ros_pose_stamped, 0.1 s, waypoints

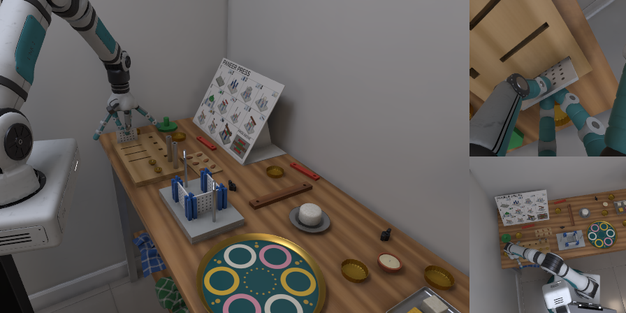R 267 547 882, 0 0 -100, -27 96 0, 2, tips 0 -8 146, 111 -36 131, 6 7 148, -6 7 148, -110 -36 131. Base. Camera 340 -638 1416, 24 84 -49, 96 -26 3
pose: {position: {x: 0.2668, y: 0.5474, z: 0.8823}, orientation: {x: 0.136, y: -0.991, z: 0.001, w: 0.002}}
gripper: {position: 0.0023}
thumb: {thumb_x: 0.0000, thumb_y: -0.0081, thumb_z: 0.1462}
index: {index_x: 0.1106, index_y: -0.0358, index_z: 0.1311}
middle: {middle_x: 0.0060, middle_y: 0.0075, middle_z: 0.1477}
ring: {ring_x: -0.0065, ring_y: 0.0073, ring_z: 0.1483}
little: {little_x: -0.1101, little_y: -0.0356, little_z: 0.1314}
base: {forward: 0.0000, left: 0.0000, turn_left: 0.000}

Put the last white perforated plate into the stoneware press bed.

pose: {position: {x: 0.2669, y: 0.5472, z: 0.9492}, orientation: {x: 0.136, y: -0.991, z: 0.000, w: 0.001}}
gripper: {position: 0.0000}
thumb: {thumb_x: 0.0000, thumb_y: 0.0017, thumb_z: 0.1409}
index: {index_x: 0.0994, index_y: -0.0320, index_z: 0.1395}
middle: {middle_x: -0.0021, middle_y: -0.0032, middle_z: 0.1396}
ring: {ring_x: 0.0007, ring_y: -0.0022, ring_z: 0.1399}
little: {little_x: -0.0991, little_y: -0.0320, little_z: 0.1396}
base: {forward: 0.0000, left: -0.0005, turn_left: 0.000}
